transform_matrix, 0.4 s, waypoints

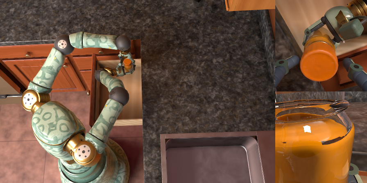R 506 25 926, 86 -51 -8, -51 -86 0, 0, tips 0 -13 92, 0 -7 89. L 481 48 1000, 1 0 -100, -33 94 0, 46, tips 0 28 97, 0 -28 97. Camera 70 -543 2330, 23 31 -92, 70 -71 -6
right matrix: 0.071 -0.514 0.855 0.506 -0.040 -0.858 -0.512 0.025 0.997 0.002 -0.082 0.926; gripper: 0.000; thumb: 0.000 -0.013 0.092; index: 0.000 -0.007 0.089
left matrix: -0.945 -0.327 0.008 0.481 -0.327 0.945 -0.001 0.048 -0.008 -0.004 -1.000 1.000; gripper: 0.046; thumb: 0.000 0.028 0.097; index: 0.000 -0.028 0.097

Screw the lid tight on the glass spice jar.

right matrix: 0.072 -0.513 0.855 0.506 -0.041 -0.858 -0.512 0.026 0.997 0.002 -0.083 0.927; thumb: 0.000 0.012 0.076; index: 0.000 -0.034 0.059
left gripper: 0.032; thumb: 0.000 0.020 0.097; index: 0.000 -0.021 0.097
